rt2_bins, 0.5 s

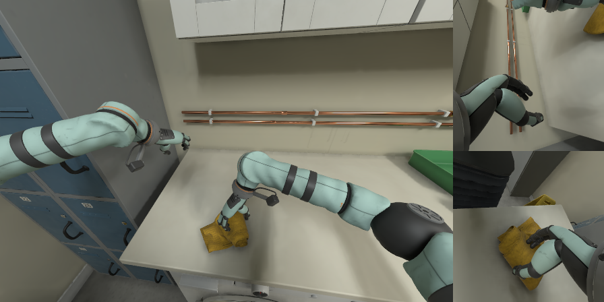R 437 78 39, 14 -21 -97, -55 80 -25, 51, tips 13 10 104, 18 75 105, 4 74 105. L 524 297 225, 47 34 -81, -67 74 -8, 39, tips 12 -13 105, 18 -65 105, 3 -65 106. Base. Head 15 24. Camera 167 25 481, 81 23 -54, 25 -97 -4

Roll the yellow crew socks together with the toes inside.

0 132 123 123 164 153 130 39 128 123 128 128 131 128 128 134 128 128 128 128 128 128 128 131 128 128 128 128 128 128 128 128 128 128 128 128 128 128
